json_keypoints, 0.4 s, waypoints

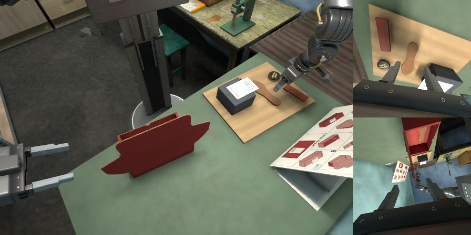R 593 -316 306, -8 90 -42, -100 -10 -1, 70. L 468 444 121, -20 -6 -98, 24 -97 1, 60. Base. Camera 832 -104 727, -52 14 -84, 34 94 -5
{"right": {"points": [603.2, -424.6, 356.4, 638.1, -311.8, 306.5, 548.1, -320.5, 305.7]}, "left": {"points": [492.0, 450.8, 237.9, 477.8, 404.8, 121.0, 458.3, 482.4, 120.2]}, "base": [0.0, 0.0, 0.000]}

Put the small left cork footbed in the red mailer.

{"right": {"points": [603.3, -425.1, 356.2, 638.2, -312.3, 306.2, 548.2, -321.0, 305.5]}, "left": {"points": [468.2, 448.3, 179.6, 452.5, 403.7, 62.3, 434.2, 481.6, 62.4]}}
